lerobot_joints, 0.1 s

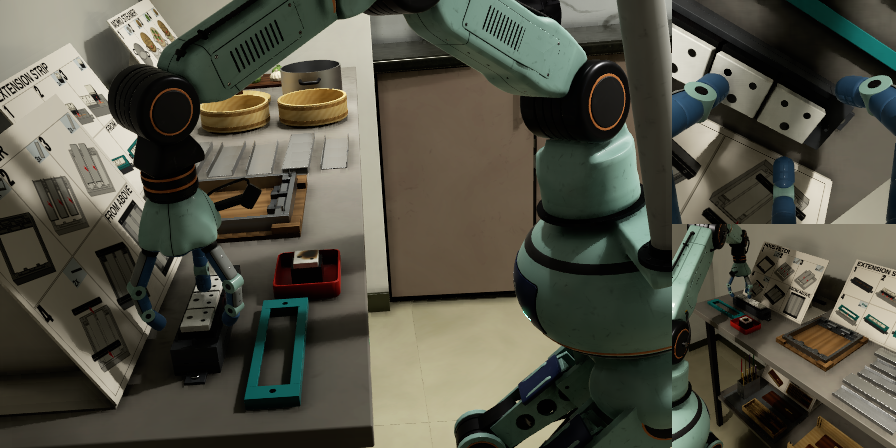R joints -36 40 63 -12 73 -49, 487 337 67, -1 -11 -99, 1 99 -11, 80, tips 0 -50 148, 41 24 147, -41 23 147. Torso joints 203. Base. Camera 272 1210 510, 4 -93 -38, -100 -1 -9
{"j1.pos": -36.4, "j2.pos": 39.8, "j3.pos": 63.3, "j4.pos": -11.6, "j5.pos": 73.2, "j6.pos": -49.1, "grip.pos": 56, "thumb_x.pos": 0.0, "thumb_y.pos": -49.8, "thumb_z.pos": 147.9, "index_x.pos": 40.7, "index_y.pos": 23.5, "index_z.pos": 147.1, "middle_x.pos": -40.5, "middle_y.pos": 23.2, "middle_z.pos": 146.9, "t1.pos": 203.5, "forward.pos": 0.0, "left.pos": 0.0, "turn_left.pos": 0.0}

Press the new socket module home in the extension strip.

{"j1.pos": -36.8, "j2.pos": 37.4, "j3.pos": 64.6, "j4.pos": -9.9, "j5.pos": 74.4, "j6.pos": -39.2, "grip.pos": 70, "thumb_x.pos": 0.0, "thumb_y.pos": -59.4, "thumb_z.pos": 146.7, "index_x.pos": 48.2, "index_y.pos": 28.2, "index_z.pos": 146.7, "middle_x.pos": -48.4, "middle_y.pos": 27.9, "middle_z.pos": 146.5, "t1.pos": 203.6, "forward.pos": 0.0, "left.pos": -0.1, "turn_left.pos": 0.0}
